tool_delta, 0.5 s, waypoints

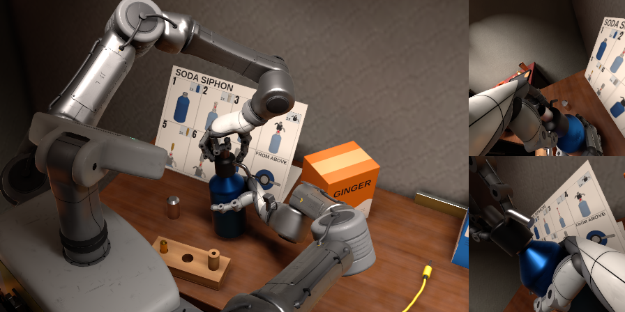R -7 1086 1151, -95 26 17, 17 -1 98, 72, tips 11 4 133, 25 95 135, 9 89 137, -10 96 132. L 10 951 1144, 0 100 0, 99 0 -16, 51, tips 13 -18 133, 22 -88 136, 4 -84 136, -11 -47 60. Base. Camera 1212, 2 64 77, 100 -3 0

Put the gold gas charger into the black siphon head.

R500499500502500500485t490527498i499479501m499479494r499495500 L479503429500505500522t498512500i503491499m502489499r500503510 B500500500
